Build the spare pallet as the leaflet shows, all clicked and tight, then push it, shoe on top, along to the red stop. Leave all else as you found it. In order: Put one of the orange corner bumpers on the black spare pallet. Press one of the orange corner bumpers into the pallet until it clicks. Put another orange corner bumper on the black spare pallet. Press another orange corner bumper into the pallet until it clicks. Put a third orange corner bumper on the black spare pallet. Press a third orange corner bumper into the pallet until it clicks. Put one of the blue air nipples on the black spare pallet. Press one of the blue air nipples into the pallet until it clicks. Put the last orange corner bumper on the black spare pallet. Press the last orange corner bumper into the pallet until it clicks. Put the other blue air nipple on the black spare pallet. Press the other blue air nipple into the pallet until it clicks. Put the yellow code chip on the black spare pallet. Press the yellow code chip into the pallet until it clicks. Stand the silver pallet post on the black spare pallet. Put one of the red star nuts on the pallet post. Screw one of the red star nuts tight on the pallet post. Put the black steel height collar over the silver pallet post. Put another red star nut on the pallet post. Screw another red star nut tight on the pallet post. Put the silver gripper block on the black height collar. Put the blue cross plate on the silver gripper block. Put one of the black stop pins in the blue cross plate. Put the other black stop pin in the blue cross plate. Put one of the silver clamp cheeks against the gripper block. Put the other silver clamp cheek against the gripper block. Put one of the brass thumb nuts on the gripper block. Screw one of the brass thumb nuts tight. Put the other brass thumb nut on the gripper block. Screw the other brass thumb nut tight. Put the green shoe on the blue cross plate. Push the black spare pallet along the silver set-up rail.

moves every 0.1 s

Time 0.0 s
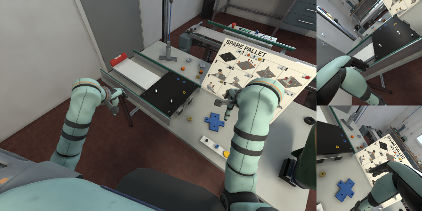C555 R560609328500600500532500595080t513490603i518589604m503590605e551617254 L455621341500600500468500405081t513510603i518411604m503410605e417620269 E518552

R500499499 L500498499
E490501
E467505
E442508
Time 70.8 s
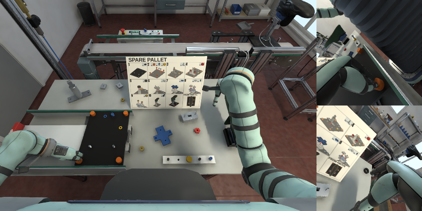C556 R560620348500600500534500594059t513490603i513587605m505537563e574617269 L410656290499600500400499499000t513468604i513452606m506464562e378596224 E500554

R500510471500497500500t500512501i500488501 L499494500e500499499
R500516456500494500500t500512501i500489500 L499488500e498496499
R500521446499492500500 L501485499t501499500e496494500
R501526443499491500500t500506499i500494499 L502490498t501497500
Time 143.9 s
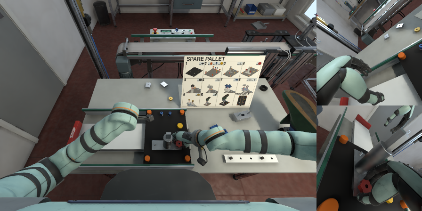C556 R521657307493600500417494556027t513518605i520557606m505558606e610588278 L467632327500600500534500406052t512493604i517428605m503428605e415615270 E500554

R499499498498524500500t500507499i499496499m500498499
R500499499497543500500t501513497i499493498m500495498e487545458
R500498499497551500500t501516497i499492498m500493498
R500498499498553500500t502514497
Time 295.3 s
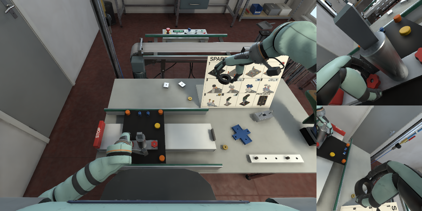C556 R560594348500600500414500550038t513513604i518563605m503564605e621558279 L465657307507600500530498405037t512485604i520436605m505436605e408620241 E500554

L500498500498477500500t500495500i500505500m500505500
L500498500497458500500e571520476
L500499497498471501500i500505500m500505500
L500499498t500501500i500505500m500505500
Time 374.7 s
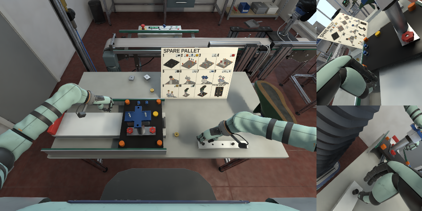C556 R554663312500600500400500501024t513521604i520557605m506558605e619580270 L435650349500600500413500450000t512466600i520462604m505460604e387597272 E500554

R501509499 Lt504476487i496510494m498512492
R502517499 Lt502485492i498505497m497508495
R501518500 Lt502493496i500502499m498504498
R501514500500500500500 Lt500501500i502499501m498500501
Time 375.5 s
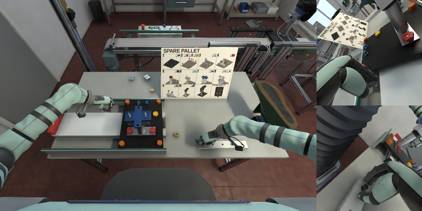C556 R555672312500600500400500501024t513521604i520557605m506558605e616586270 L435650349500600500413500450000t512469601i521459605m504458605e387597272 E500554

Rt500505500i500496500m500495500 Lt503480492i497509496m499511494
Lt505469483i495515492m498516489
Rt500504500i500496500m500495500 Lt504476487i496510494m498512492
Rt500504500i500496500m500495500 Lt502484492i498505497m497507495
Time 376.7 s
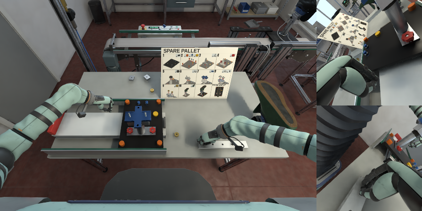C556 R555672312500600500400500501007t513528605i520547605m506548605e616586270 L435650349500600500413500450000t512467601i521460605m504459605e387597272 E500554

Lt504477487i495511494m498512492
Ri500498499 Lt501485492i497506497m497508495
Rt500505499 Lt501493496i500504498m498504498
Lt499501499i501500500m498500500
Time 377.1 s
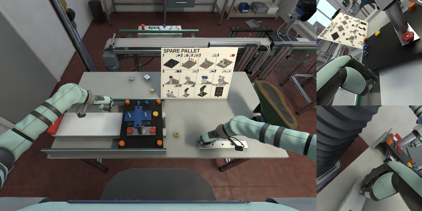C556 R555672312500600500400500501005t513529604i520547605m505548605e616586270 L435650349500600500413500450000t513463600i521462604m506461603e387597272 E500554

R500496499 Lt498507502i500496502m498497502
R500486499 Lt499508502
R499474499500501500500 Lt499506502
R494464499500505500500 Lt500496499i499504499m500503499
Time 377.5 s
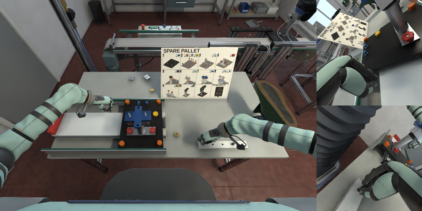C556 R555666312500600500400500501005t513529605i520547605m505548605e618582270 L435650349500600500413500450000t512469602i521458606m504458605e387597272 E500554

R488457499500508500500t500507498m500495499 Lt503480491i496511495m499510494
R480455499500511500500m500495498 Lt505469482i494516491m499516489
R471457500500514501500t500508497i499497499 Lt504476487i495511494m498512492
R465459500499515501500m499494497 Lt502484492i497506497m497508495
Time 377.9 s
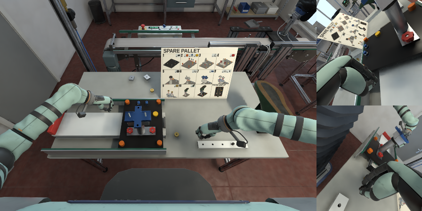C556 R546647313500600501402500518005t513529605i520547605m506547606e622572272 L435650349500600500413500450000t512463600i519463603m506461604e387597272 E500554

R462462499499517500500 Lt501492496i500502499m498504498
R459466499499519500500 Lt500500499i501499501m498500500
R456468500500520501500 Lt499507502i501495502m498497502
R455470500500520501500 Lt499507502
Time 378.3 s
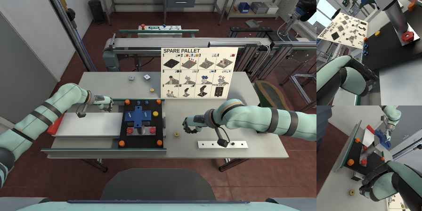C556 R530634313501600500409501541004t513530604i520546605m505547605e616576278 L435650349500600500413500450000t513463600i521461605m504460604e387597272 E500554

R455471500500520501500 Li500498501m500498501
R454473500500520501500 Lt500495498i498503499m500503498
R453475499500520500500 Lt503480491i496511495m499511493
R452477499500519500500 Lt505469483i494516491m498516489
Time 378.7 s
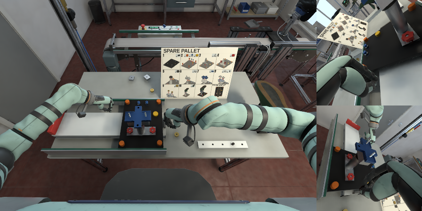C556 R507621313500600499428500569004t513530604i520546605m505547605e598585293 L435650349500600500413500450000t512465601i521461605m505460604e387597272 E500554

R451479500501517500500 Lt504477487i495512494m498512492
R450481499501515500500 Lt502485492i497505497m497508495
R452485499500513500500t499508498i500498500 Lt501493496i500503499m497504498
R461491499500509500500 Lt499500499i501500500m497500500
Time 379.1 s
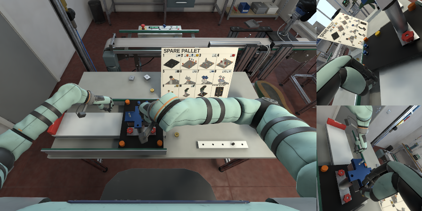C556 R485613314500600500446500584004t513530604i520547605m505547605e570587305 L435650349500600500413500450000t513463600i521462604m506460604e388597272 E500554

R472497499500506500500 Lt498507502i501496502m498497502
R486500499
Lm501498501
Lt501495498i498503499m500503498
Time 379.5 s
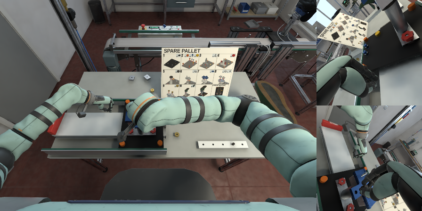C556 R477613314501600500451501587004t513530604i520546605m505547605e560586306 L436650349500600500413500450000t511469602i521459605m504458606e388597272 E500554

R502498499501500501500 Lt503480491i496510495m499511493
Lt505469483i494515492m499516489
Lt504476487i496511494m498513492
Lt502485492i497505497m497508495
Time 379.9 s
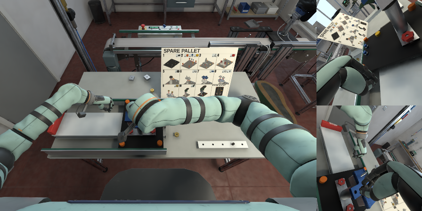C556 R477613314500600500451500587004t513530604i520546605m505547605e560587306 L436650349500600500413500450000t512462601i519463604m506460604e388597272 E500554

Lt501493496i500502499m498505498
R503499499 Lt500501499i502500501m498501500
Lt499507502i501496502m498497502
Lt499507501
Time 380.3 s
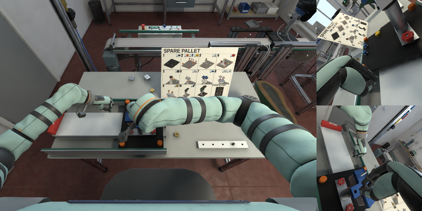C556 R477613314500600500451500587004t513530604i520546605m505547605e561587306 L436650349500600500413500450000t512464601i521460605m504460605e388597272 E500554

Lm500498501
Lt501495498i499503499m499503498
Lt503480492i497510495m499511493
R501502498 Lt505470483i494516491m498516488
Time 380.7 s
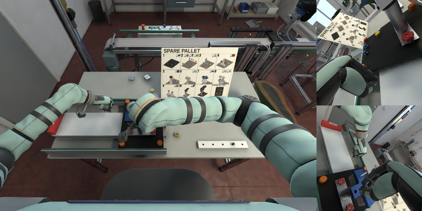C556 R477613314500600500451500587004t513530604i520546605m505547605e561587306 L436650349500600500413500450000t512464600i521462604m505460604e388597272 E500554

R502508498 Lt504477488i495511494m498512492
R502510499 Lt502485492i497505497m497508495
R501508499 Lt501493496i500502499m497504498
R501507499 Lt499500499i501499500m497500500
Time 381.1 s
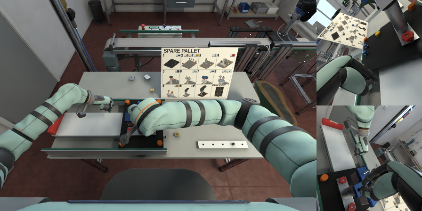C556 R478617314500600500451500587004t513530604i520546605m505547605e562589305 L436650349500600500413500450000t513463600i520462604m506461604e388597272 E500554

R501506499 Lt498507502i501496502m498497502
R501503499 Lt499508502
hold
Lt500496499i498504499m500503499
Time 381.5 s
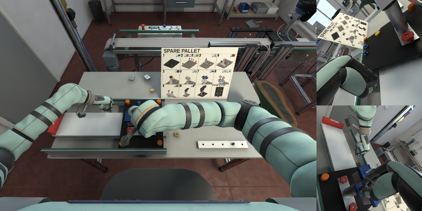C556 R478619314500600500451500587004t513530604i520546605m505547605e562590304 L435650349500600500413500450000t512469601i522458606m504458605e388597272 E500554

Lt503480492i496511495m500510494
Lt505469483i494516491m499516489
R501498499t498507498m500493497 Lt504477487i495511494m498512491
R501494500 Lt502485492i497505497m497508494
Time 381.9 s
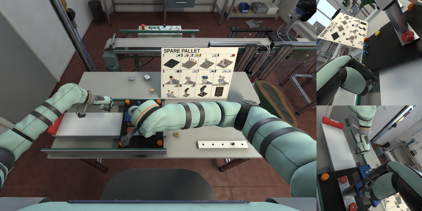C556 R478619314500600500451500587004t513530604i520546605m505547605e562590304 L436650349500600500413500450000t512462600i519463603m506461604e388597272 E500554

R501496500 Lt501493496i500502499m498504497
R501501499500500500500 Lt499501499i501499501m497501500
R502503499 Lt498508502i501496502m498498502
hold
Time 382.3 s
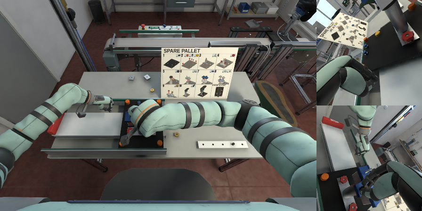C556 R478619314500600500451500587004t512529605i520546605m505547606e562590304 L436650349500600500413500450000t512463600i521461605m504460604e388597272 E500554

Lt499506502
Lt501495499i499503499m500503498
Lt503480491i496510495m499510493
R501499499 Lt505469482i494516491m498516488
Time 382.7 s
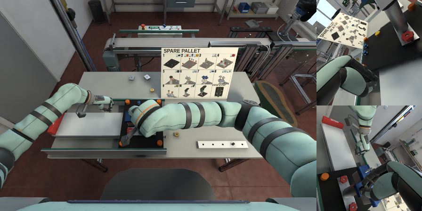C556 R478619314500600500451500587004t512529605i520546605m505547606e562590304 L436650349500600500413500450000t512465601i521462604m505460604e388597272 E500554

R501501499 Lt504476487i495511494m497512492
Lt502485492i498505497m497508495
R501500499 Lt501492496i500502499m497504498
Lt500500499i501498501m497500500
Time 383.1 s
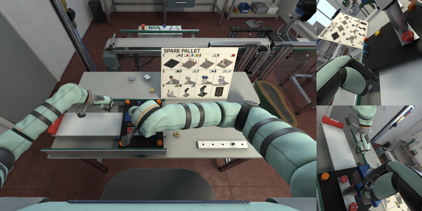C556 R478620314500600500451500587004t512529605i520546605m505547606e562590304 L436650349500600500413500450000t513463600i521463603m506460604e388597272 E500554

Lt500507501i501495502m498497502
Lt500508502
Lm501498501
R501499499t500508498i500499500 Lt501496499i499503499m500504498
